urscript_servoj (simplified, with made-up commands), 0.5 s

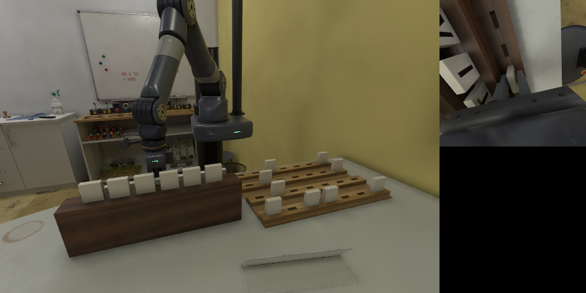R joints 29 57 83 0 40 -123, 481 -233 61, 0 0 -100, -100 -8 0, 21. Torso joints 534. Base. Camera 1018 -149 359, -93 17 -32, 19 98 -3
servoj([0.5034, 0.9957, 1.4512, -0.0040, 0.6972, -2.1523])
rq_move(206)
set_torso([0.534])
set_base([0.000, 0.000, 0.0000])

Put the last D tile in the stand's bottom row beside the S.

servoj([0.4795, 0.8676, 1.4758, -0.0034, 0.8007, -2.1290])
